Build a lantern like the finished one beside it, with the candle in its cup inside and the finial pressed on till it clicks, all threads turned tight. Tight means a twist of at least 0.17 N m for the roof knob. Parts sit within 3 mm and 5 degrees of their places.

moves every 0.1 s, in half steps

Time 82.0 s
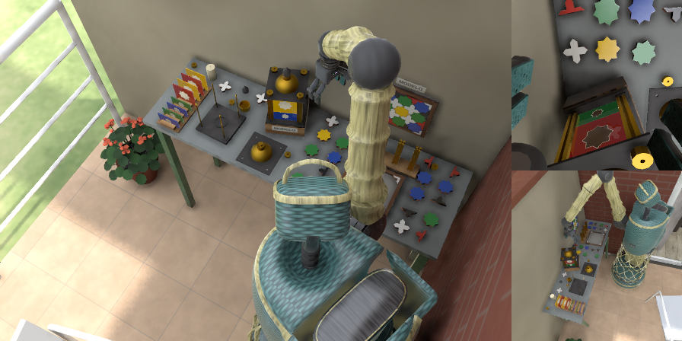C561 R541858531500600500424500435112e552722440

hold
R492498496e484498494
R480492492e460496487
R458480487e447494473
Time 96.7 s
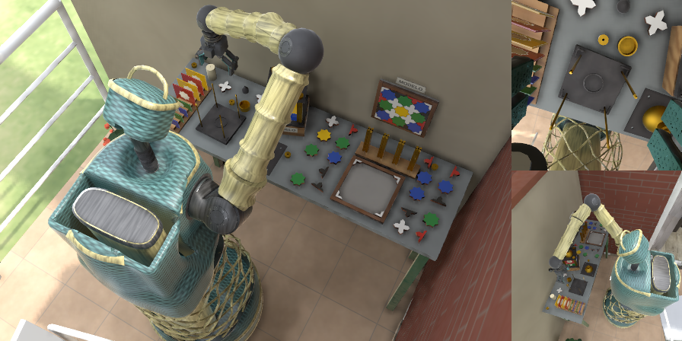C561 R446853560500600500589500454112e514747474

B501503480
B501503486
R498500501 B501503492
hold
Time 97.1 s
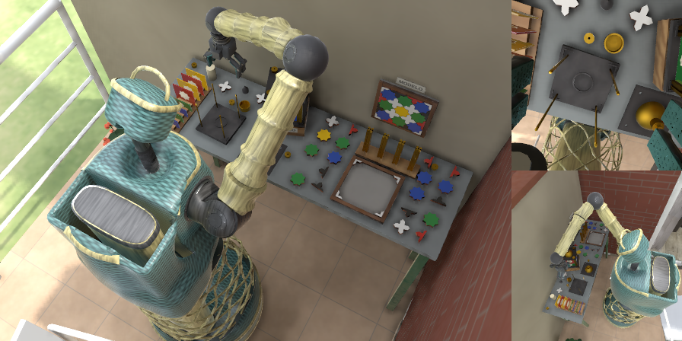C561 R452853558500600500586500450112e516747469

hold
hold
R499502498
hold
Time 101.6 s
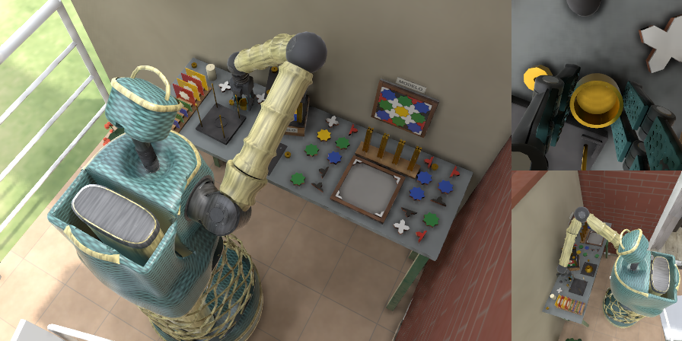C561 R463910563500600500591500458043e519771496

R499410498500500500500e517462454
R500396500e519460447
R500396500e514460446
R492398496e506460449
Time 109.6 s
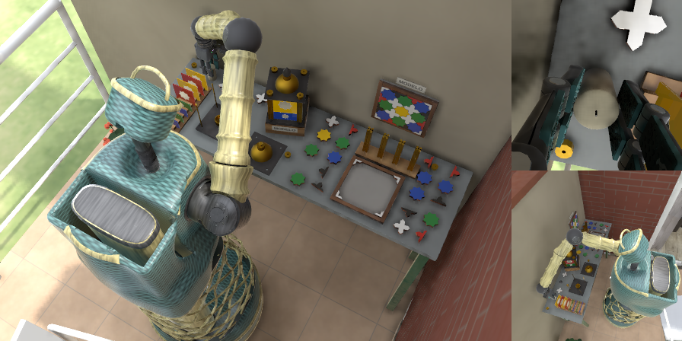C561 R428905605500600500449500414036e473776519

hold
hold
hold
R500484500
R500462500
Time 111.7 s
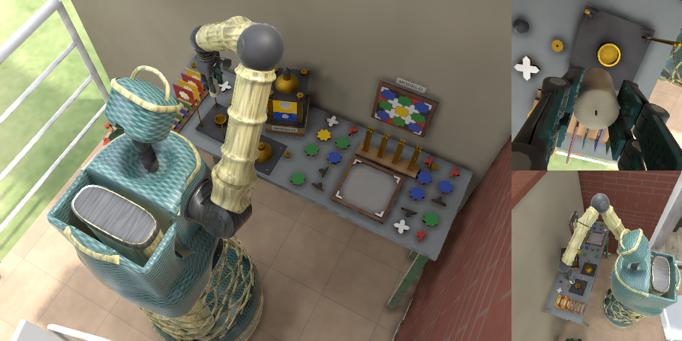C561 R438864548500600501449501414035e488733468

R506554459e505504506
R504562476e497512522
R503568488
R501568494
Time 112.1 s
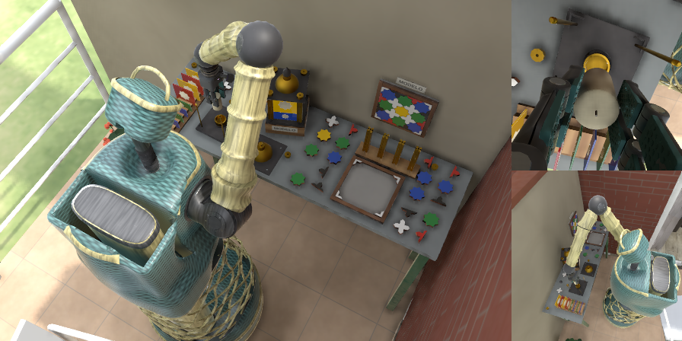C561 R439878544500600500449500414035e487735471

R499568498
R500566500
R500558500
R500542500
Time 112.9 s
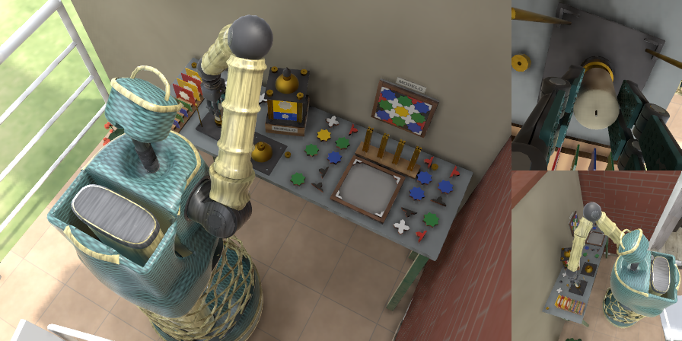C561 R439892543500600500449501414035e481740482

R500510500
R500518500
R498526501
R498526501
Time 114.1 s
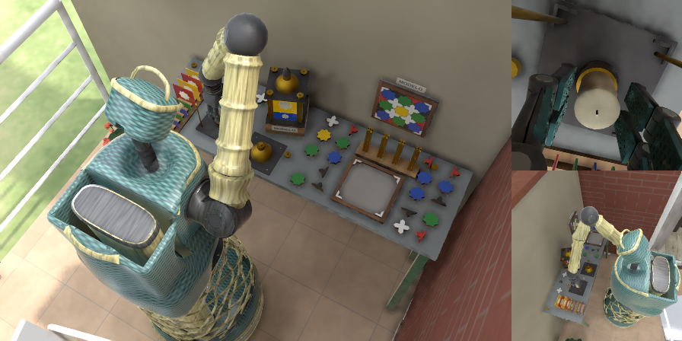C561 R439900544500600500449500414050e478744488

hold
R500498500
R500486500
R500468500
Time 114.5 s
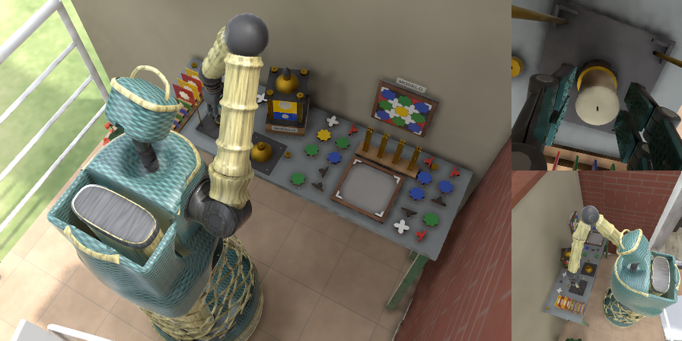C561 R439898544500600500449500414050e479743487

R500438497
R502412499
R500398500e541468432
R500396500e541470432
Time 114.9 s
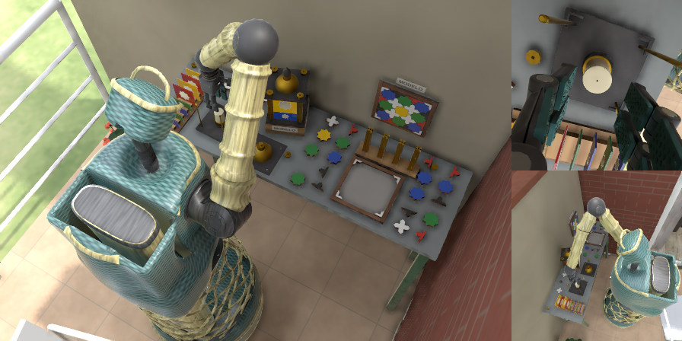C561 R439878544500600501449501414050e485736475

R500396500e534472433
R504396499e531476433
R518404494e537480433
R537412489500500500486
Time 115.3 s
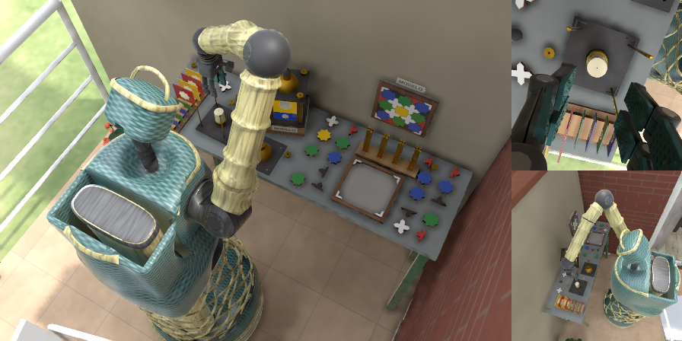C561 R441859543500600501449501414050e493731460

R563436484
R582460479
R596482476
R602494474
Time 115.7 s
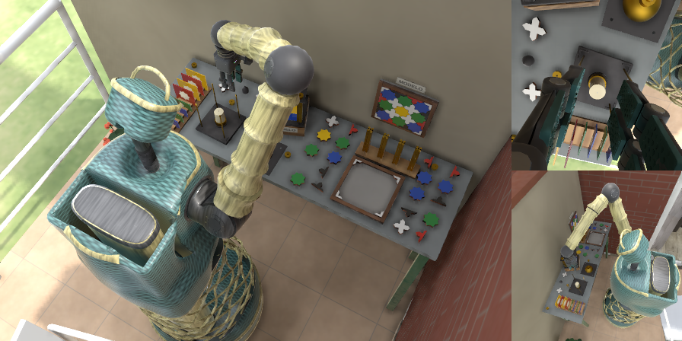C561 R460848538500600501449501414036e505730445

R603502470e569518446
R603504470
R606504470
R605502472499498498500
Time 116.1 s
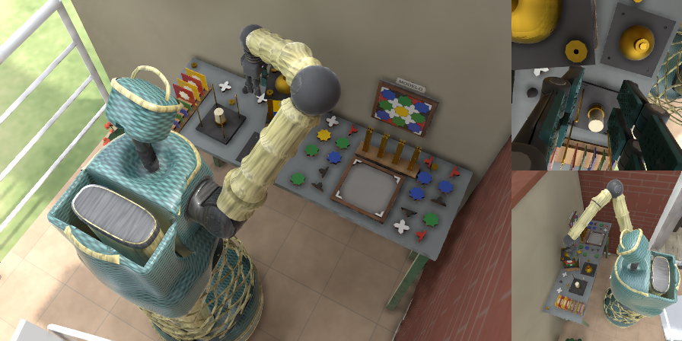C561 R483848532499600501449500414036e520734433

R603502473
R605502472
R605502472e552528447
R603502473e551532448
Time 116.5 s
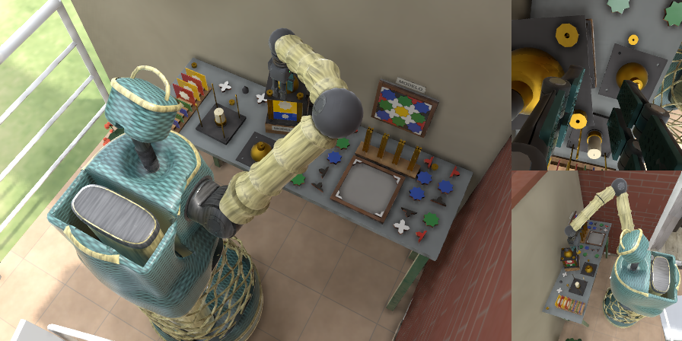C561 R505848525499600501450500414036e532740420

R604502474499500498500e545532450
R603502473e540530451
R603502473e537530450
R605504472e534532453
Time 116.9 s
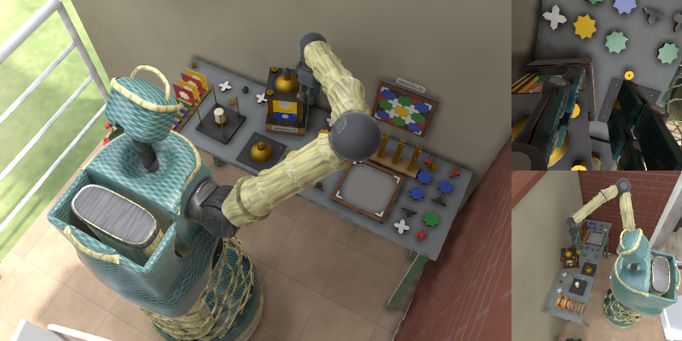C561 R528848519499600500450500414036e542747408

R606502473e534534456
R606502473e532534457
R603502473e528532461
R603502473e526532465
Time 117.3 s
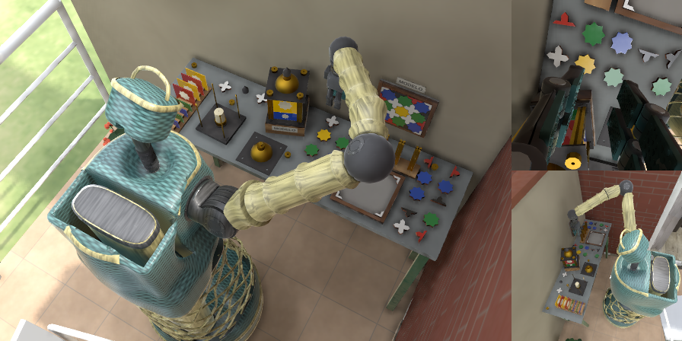C561 R550848513499600500450500414036e549755398

R605502472e525532467
R604506474e525532473
R596518476e524532482
R585532479e524532489
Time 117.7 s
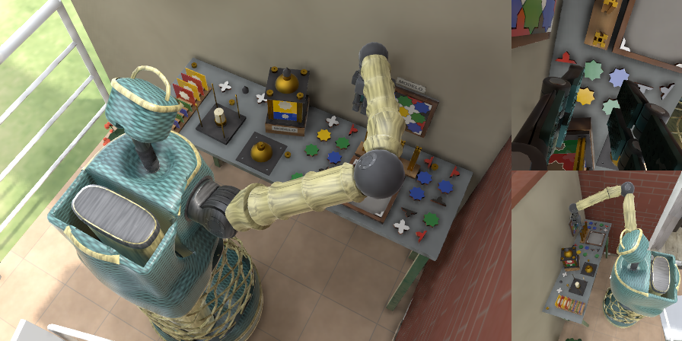C561 R570849508499600500450500414036e555763392

R563554484e525532496
R543570490e522528506
R523582494e520526512
R509580498e518522516
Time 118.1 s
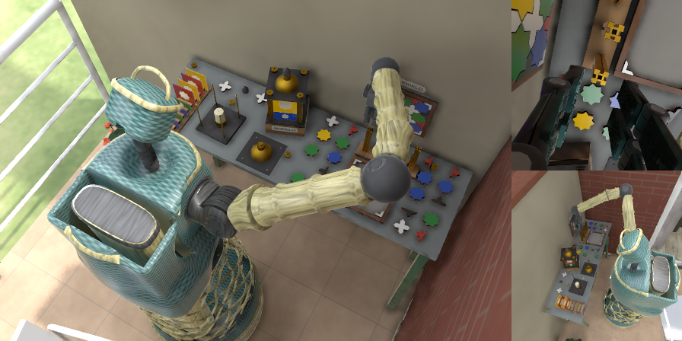C561 R580865505499600500449500414036e560770392

R502566499e515518513
R497544500e510512510
R497522500
R498508501
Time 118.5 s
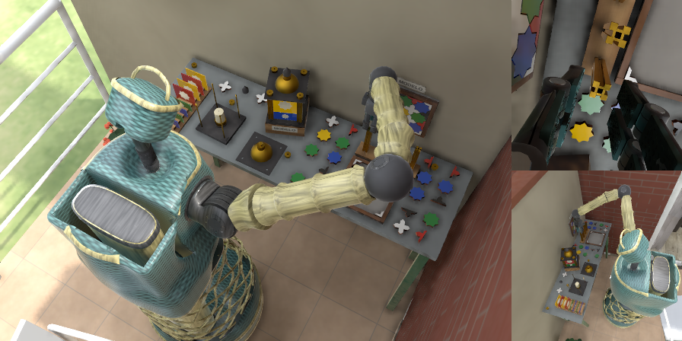C561 R581873505500600500449500414036e562772394

hold
hold
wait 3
R497500502
hold
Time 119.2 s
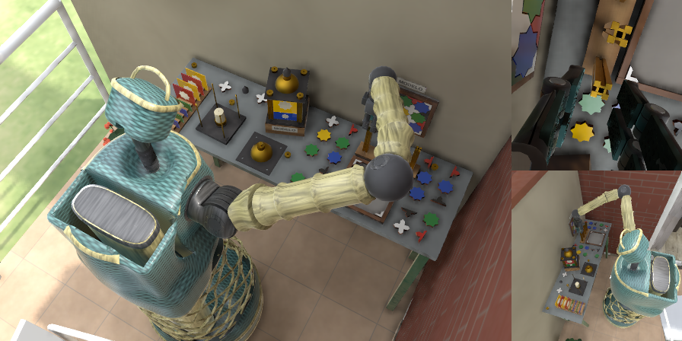C561 R580873505500600500449500414036e562772394

hold
R499500498
R499502498
R498512497500498500500
R496522495
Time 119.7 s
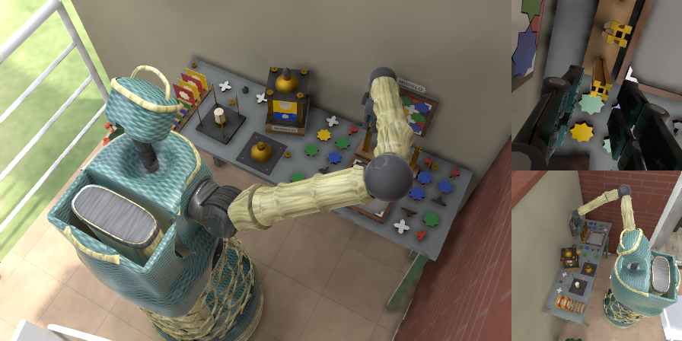C561 R580873505500600500450500414036e562773394

R496530495
R496534495
R498534497
R497532500
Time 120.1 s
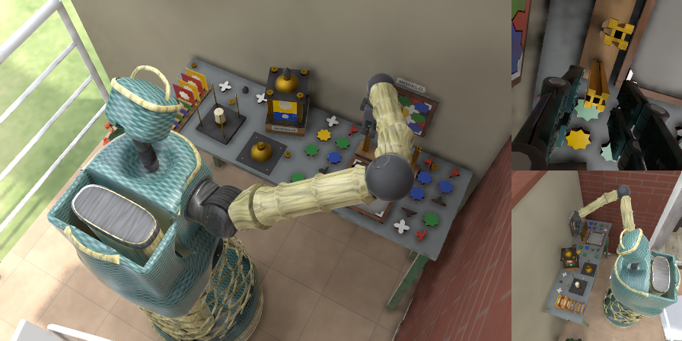C561 R580880504500600500450500413036e564774395

R498528501e508512507
R498524501e508512504
hold
R499504498
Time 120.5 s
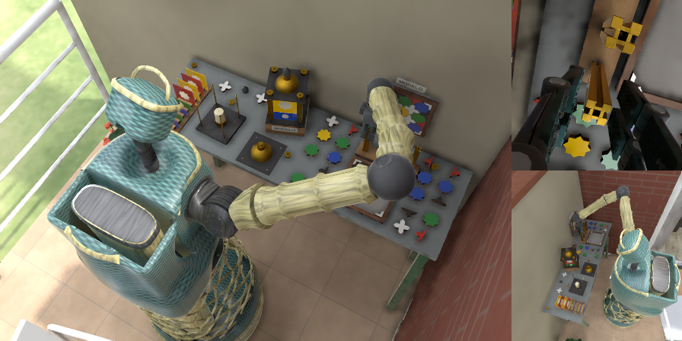C561 R580885504500600500450500413036e565776397

hold
R498500501500500500473
hold
hold
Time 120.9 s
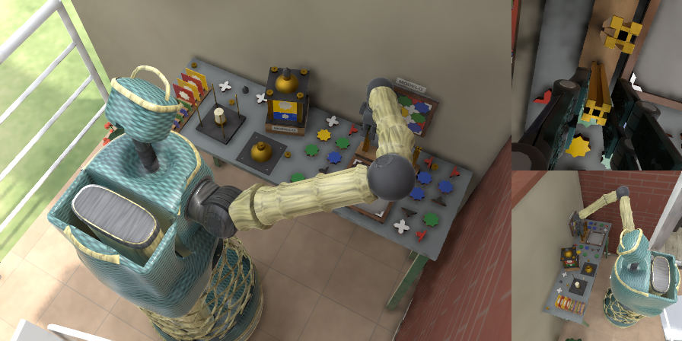C561 R580885504500600500450500413019e565776396

hold
hold
hold
R499486498
R499468498
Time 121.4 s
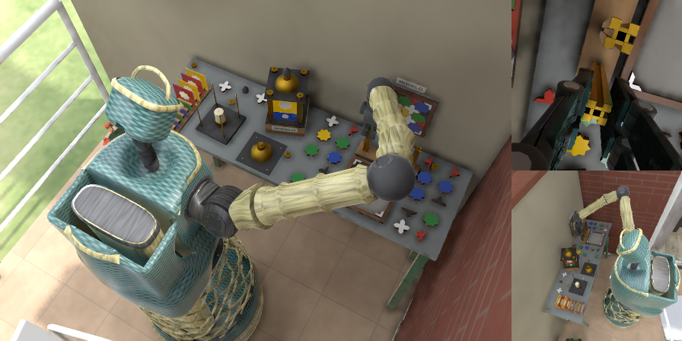C561 R580883504500600500450500413019e565776396

R498446501
R498430501e485480484
R498410501e481476479
R497396500e477472480
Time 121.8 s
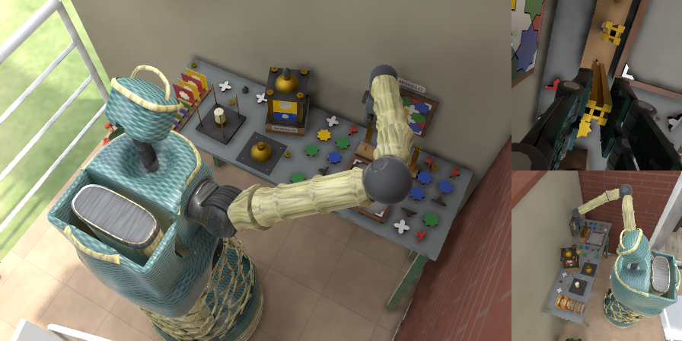C561 R580866504500600500450500413019e561772392

R498388501e474470483
R498388501e473470485
R498386501e473468488
R494388502e472468494
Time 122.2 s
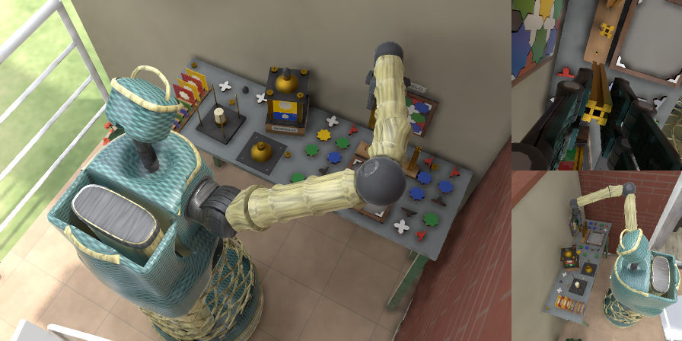C561 R580841504500600500450500413019e556765388

R482396506e472466499
R464406513e469462506
R437426524e467458516
R415452531e466460521
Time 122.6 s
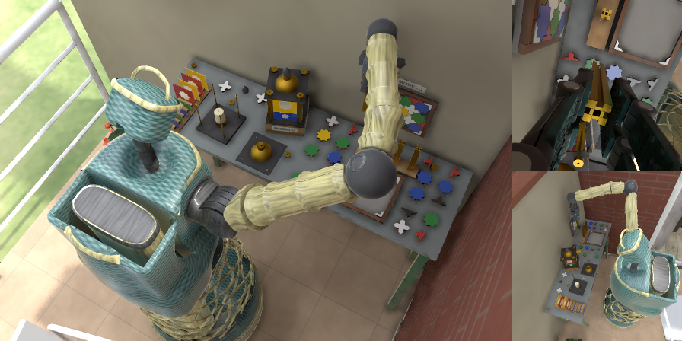C561 R570823508500600500450500413019e549757389

R400474538e467462526
R394490537500502500500e475468530
R393498538e501496530
R393500538e527524532
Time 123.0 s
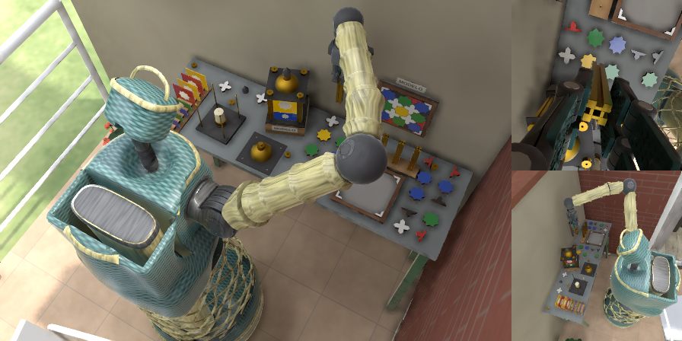C561 R547820516501600500450500414019e544751395

R394500540e541536539
R396498538501502502500e536532546
R393498538e509506551
R390498538500502503500e481476553
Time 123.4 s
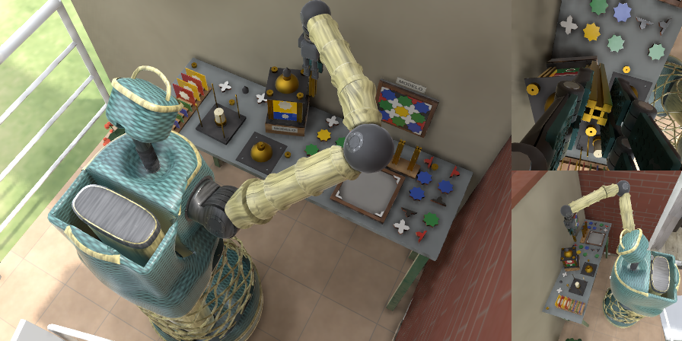C561 R525819524501600500449500414019e549755405

R388496539e463462557
R391498539501502502500e457462556
R394500540e455462556
R394498540e452464558
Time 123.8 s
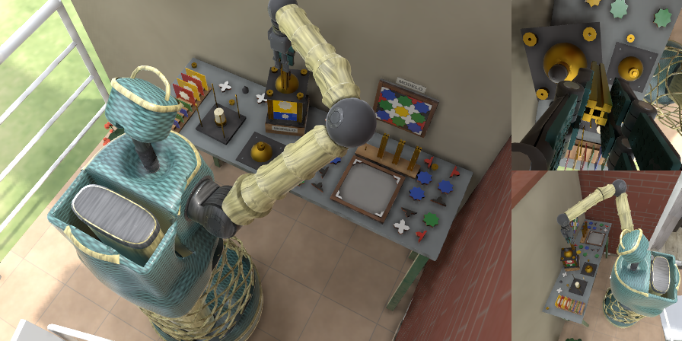C561 R501818532501600500448500415019e540746417

R391498539501502502500e448466561
R391498539e446468560
R391498539e444470562
R394500540501502502500e443474560
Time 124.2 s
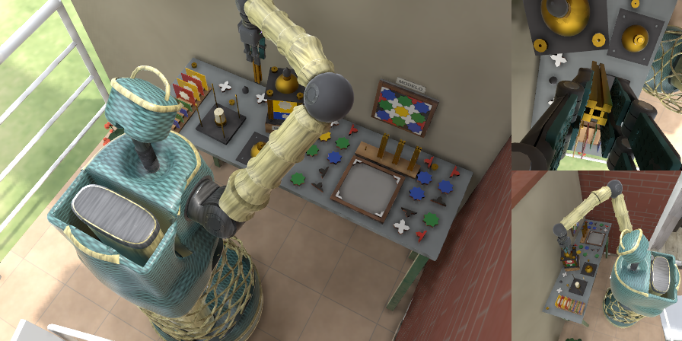C561 R478818540501600500447500415019e527739431

R404508537e446478557
R416520532e453484554
R436534525e467492546
R452546517e476500541
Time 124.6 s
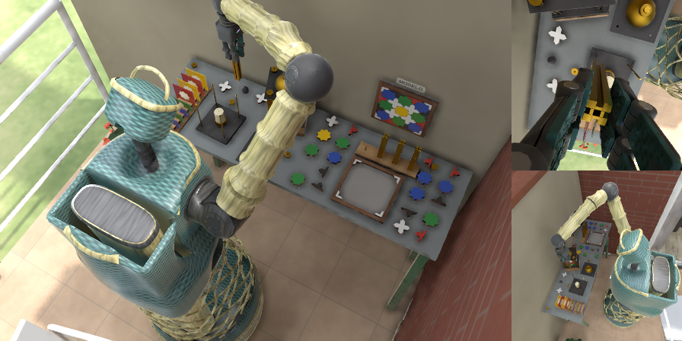C561 R461823547501600500446500416019e517735443

R470558511
R482564506
R491568505
R497566502
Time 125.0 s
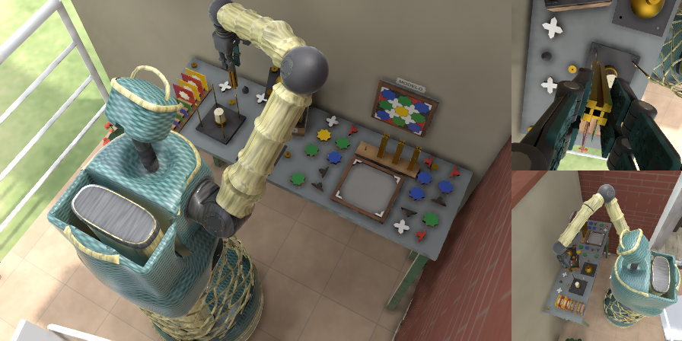C561 R458835548500600500446500416019e514736450

R500556500
R499544498e505510516
R500524500
R500508500
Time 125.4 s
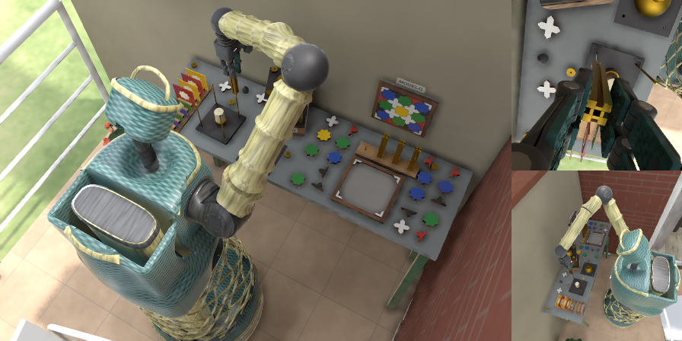C561 R458844548500600500446500416019e515738454

hold
hold
R500510500
R500518500500502500500
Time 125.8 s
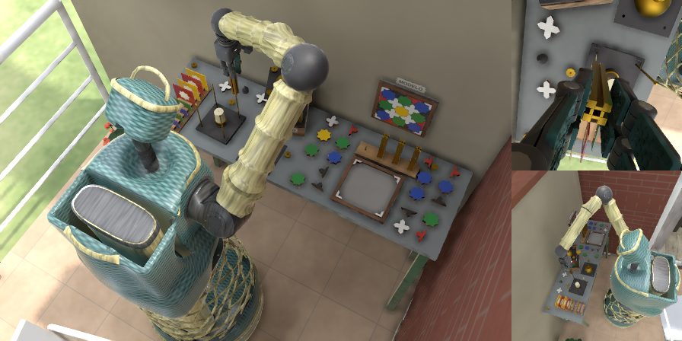C561 R458845548500600500446500416019e515738454

R500522500
R500520500
hold
R500504500
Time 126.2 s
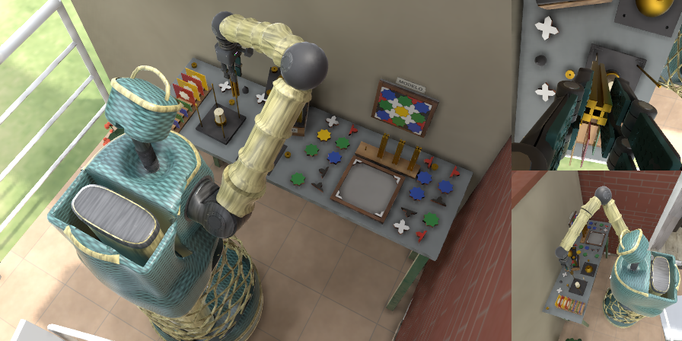C561 R458848548500600500446500416019e514739455

hold
hold
R498514501
R498532501
R500556500
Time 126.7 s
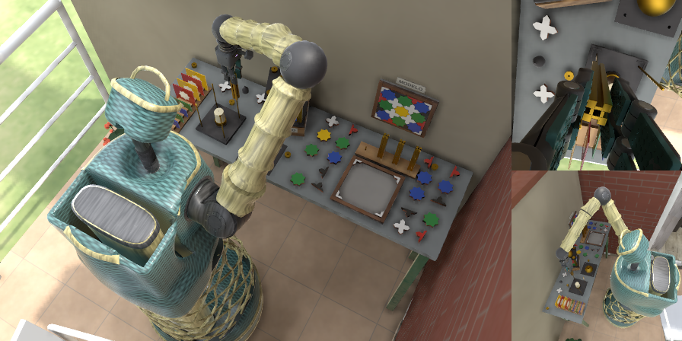C561 R458853548500600500446500416019e514739457

R500570500500500503500
R497580500e508524539
R499582498501498502500
R500580500
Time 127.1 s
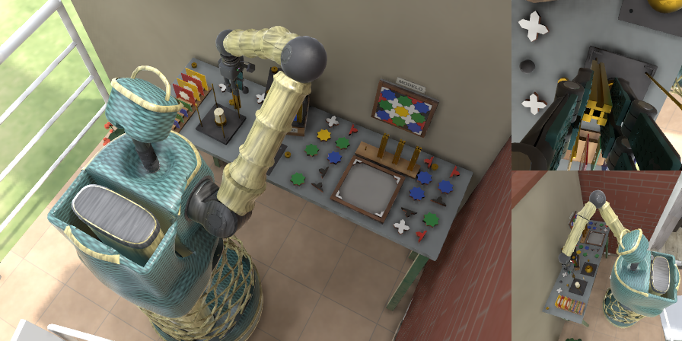C561 R458870548499600500446499416019e515743465

R497576500
R497562500500500500500
R498548501
R498534501
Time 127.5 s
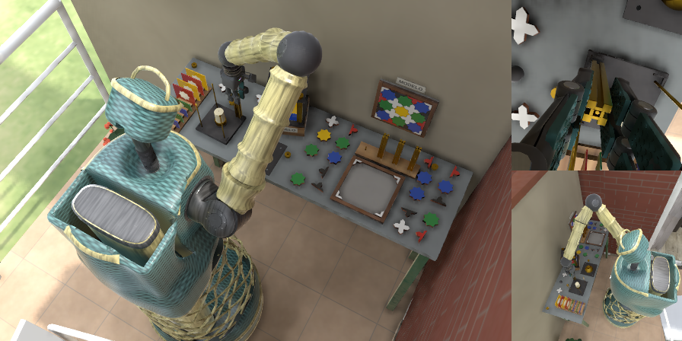C561 R458882548498600500446499416019e512747473

R497524500
R499514498
R500504500500500497500e498500504
hold
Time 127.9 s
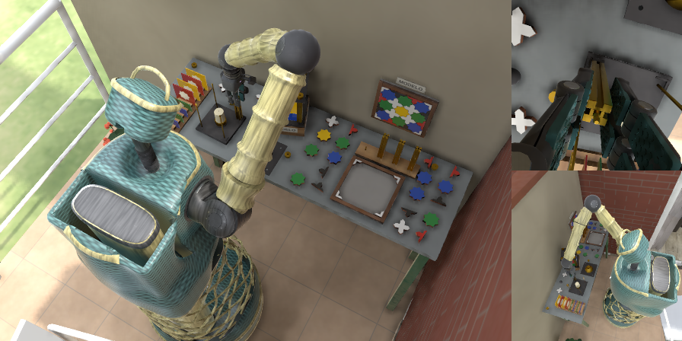C561 R458885548500600500446500416019e512748475

hold
hold
R500500500500500500515
hold
R500502500
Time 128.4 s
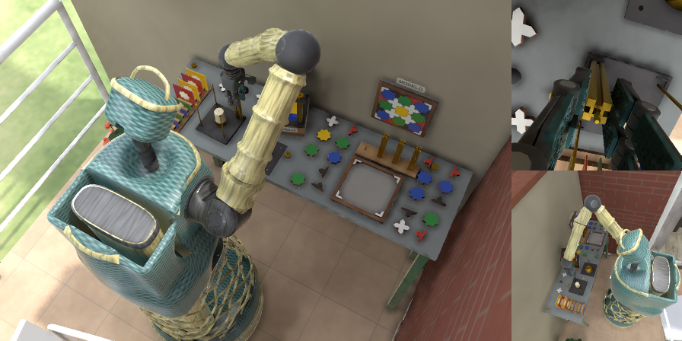C561 R458885548499600500446500416033e512748475

hold
R498492501
R500476500
R500450500
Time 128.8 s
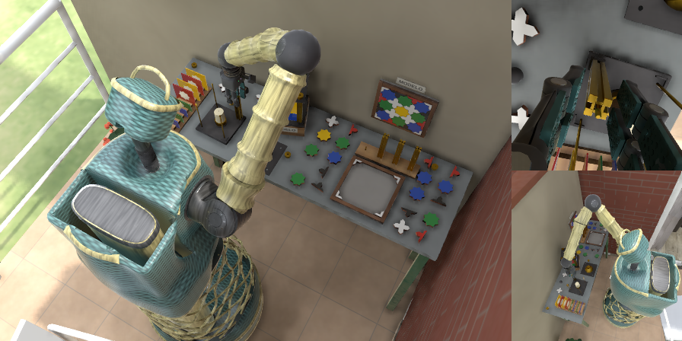C561 R458882548499600500446500416034e512747473

R499420498
R499398498
R500392500e513476442
R504392499e514480443
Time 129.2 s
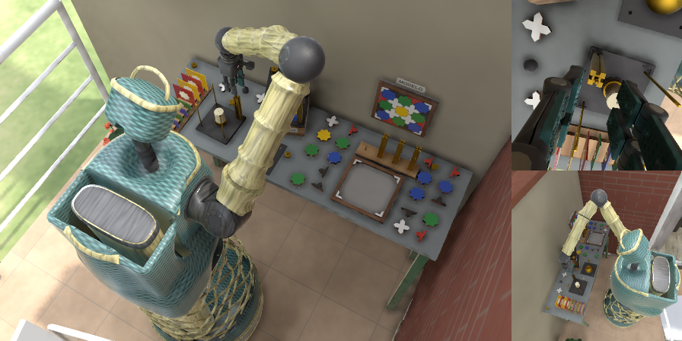C561 R458865548500600501446500416034e514741462

R512396496e516482442
R528408491e522488440
R551428481e534496436
R576454471e550506433
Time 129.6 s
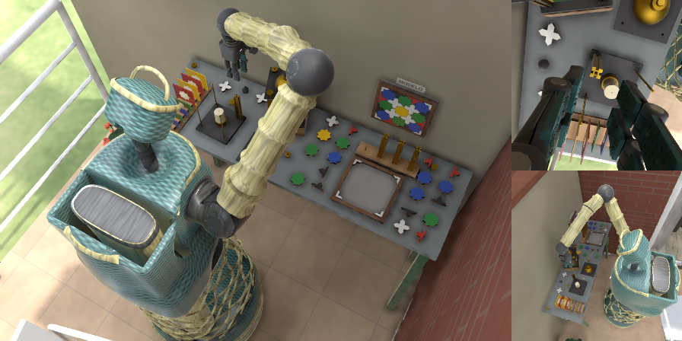C561 R464841545499600501446500416034e519738448

R594480465e558514432
R604500462499498498500e562522434
R606506460e560526433
R604508462e557528433
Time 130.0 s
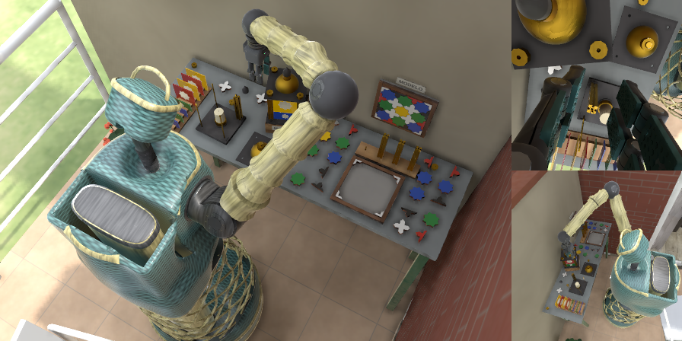C561 R486839537499600501447500415034e532743433

R603510460e555532434
R606510460
R606510460499498498500
R606508460
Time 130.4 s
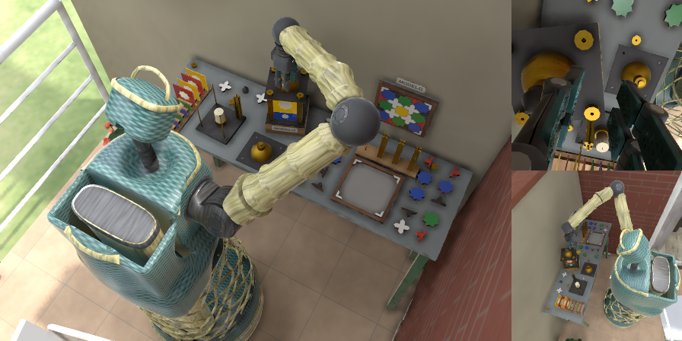C561 R508840529499600500448500415034e544750418

R604508462e545542437
R604508462e545546437
R604510462
R606510460500498497500
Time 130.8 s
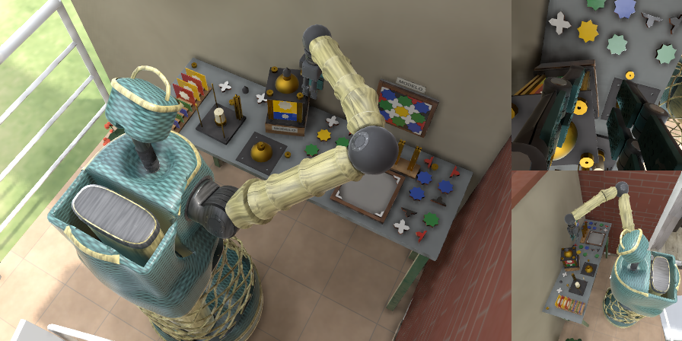C561 R531841520499600500448500415034e553760404

R604508462
R604508462e531546448
R604508462e530548451
R607510462e526546455
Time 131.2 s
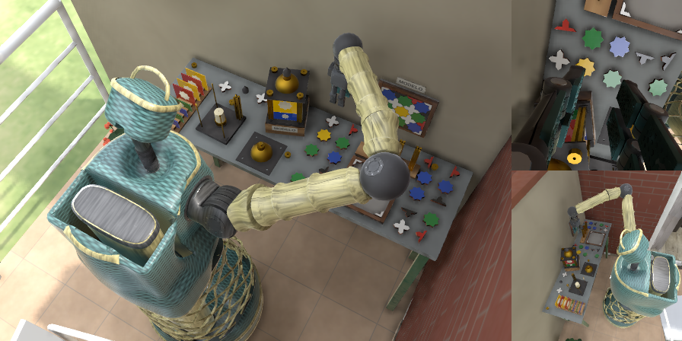C561 R553843511499600501449500414034e560770392

R606510460499498498500e521542458
R604508462e519540462
R604510462e517540466
R599520464e516540472
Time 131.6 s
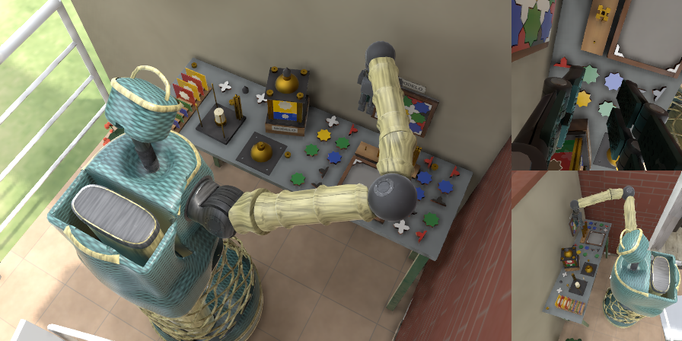C561 R576844503499600501449500414034e565779383

R587536468e517538479
R568554477e517536486
R546572484e517536492
R527584492e516534498
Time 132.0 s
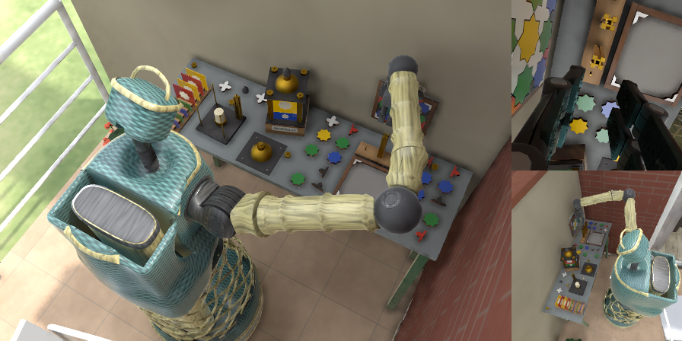C561 R591855497499600500449500414034e568788379

R512588496e514530502
R502580499e512524506
R498560501
R497536500
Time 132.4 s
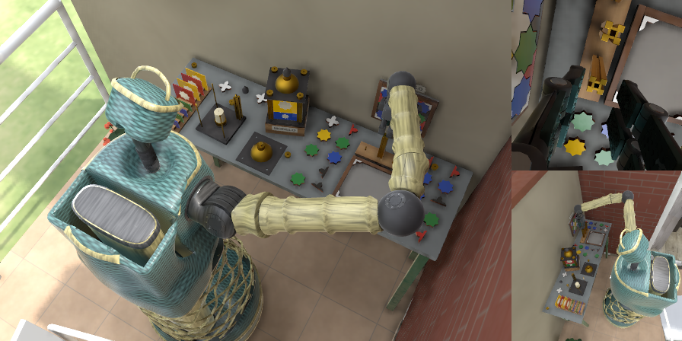C561 R593871497500600500449500414034e571793380

R497514500
hold
hold
R498510501500498500500
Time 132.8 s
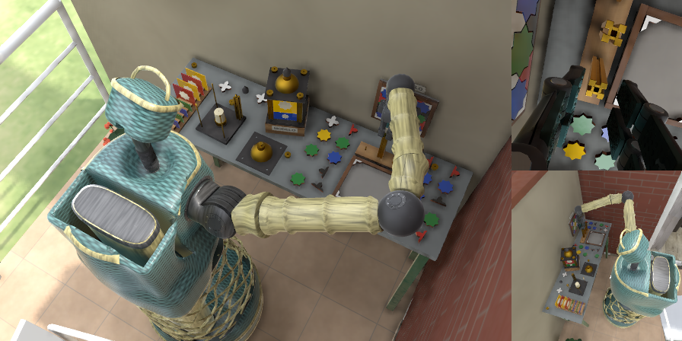C561 R593873497500600500449500414034e571794380

R498522501
R497530500500498500500
R497534500
R499534498
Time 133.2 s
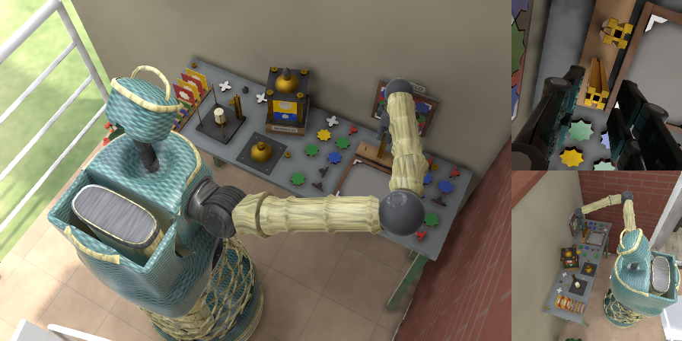C561 R593880497500600500451500413034e572795381

R500532500e507514502
R498528501e507514502
R497524500
R498512501
